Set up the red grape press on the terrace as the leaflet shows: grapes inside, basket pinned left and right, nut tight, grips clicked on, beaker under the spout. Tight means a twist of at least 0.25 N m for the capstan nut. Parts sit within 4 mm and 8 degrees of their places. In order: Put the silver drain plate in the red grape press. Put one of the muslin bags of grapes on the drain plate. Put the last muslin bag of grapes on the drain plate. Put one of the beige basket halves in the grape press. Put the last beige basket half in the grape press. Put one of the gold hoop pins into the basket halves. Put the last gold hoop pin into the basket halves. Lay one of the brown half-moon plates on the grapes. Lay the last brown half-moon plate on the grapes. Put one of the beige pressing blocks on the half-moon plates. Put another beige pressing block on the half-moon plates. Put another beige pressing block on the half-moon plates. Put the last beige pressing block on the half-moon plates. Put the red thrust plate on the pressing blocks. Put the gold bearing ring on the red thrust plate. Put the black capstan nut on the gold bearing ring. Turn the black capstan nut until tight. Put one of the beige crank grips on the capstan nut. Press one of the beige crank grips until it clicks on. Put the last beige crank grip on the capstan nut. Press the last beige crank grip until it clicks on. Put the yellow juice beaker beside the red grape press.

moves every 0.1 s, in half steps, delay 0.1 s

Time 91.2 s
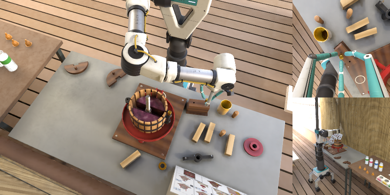C562 R578745376500600500402500482028t500480700i517510700m482510699e491656373

Rt500505500i496497500
Rt500505500i496497500m504498500
Rt500505500i496497500
Rt500505500i495498500m504498500
Rt500502499i497498499m502498499
Rt500506497i492495496m508495497
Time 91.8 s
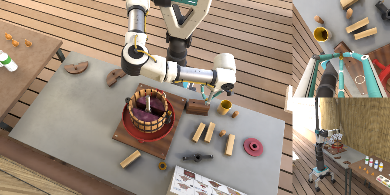C562 R578745376500600500402500482013t500488700i511506700m487508700e491656373

R502488501t500507497i491494496m509494496
R502466501m509495497
R502430501i492495497
R502394501
R493366500
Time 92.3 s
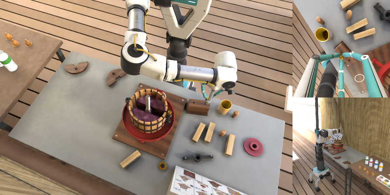C562 R578740376500600500402500482011t500489699i510506699m488507699e490654373

R479354499502502501500
R454358495502508501500
R422374493502518501500
R395392488500534500500
R379404488500550500500
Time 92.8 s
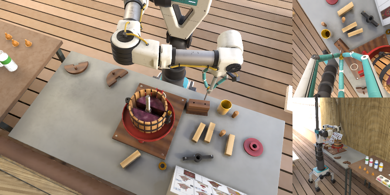C562 R572712375500600500401500487011t500489699i510505699m488507699e482639374

R370410487502562501500
R370412487502570501500
R370414487501574503500
R367420488501576503500
R364430486501578503500t500506498i491496497
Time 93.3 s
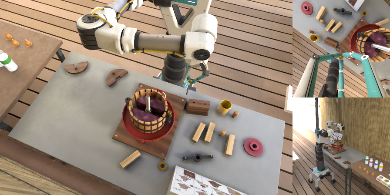C562 R544693372501600500405501530011t500489699i510505699m488507699e456629383

R358442484502582501500
R355458485502584501500
R350474485501586503500
R350486485501586503500
R349494484501586503500
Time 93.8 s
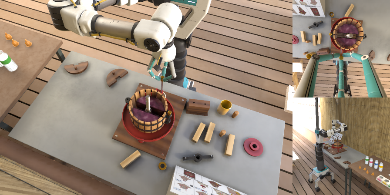C562 R514681369501600500438501579011t500489699i510506699m488507699e432624401

R352504483501576503500e417510599
R359514485499558502500
R388526488499536502500
R425538492499518502500
R463538496
